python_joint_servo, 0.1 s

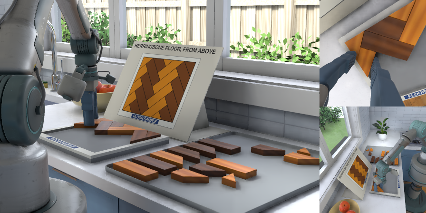R joints -56 42 85 0 50 -92, 385 532 37, 3 4 -100, -53 -85 -5, 44. Torso joints 196. Base. Camera -115 -853 379, 47 86 -20, 88 -48 -1
arm.servo_j([-0.983, 0.734, 1.488, 0.000, 0.866, -1.599])
arm.gripper.move(0.044)
torso.move(0.196)
base.move(0.000, 0.000, 0.000)

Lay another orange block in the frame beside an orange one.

arm.servo_j([-0.976, 0.702, 1.502, 0.000, 0.885, -1.602])
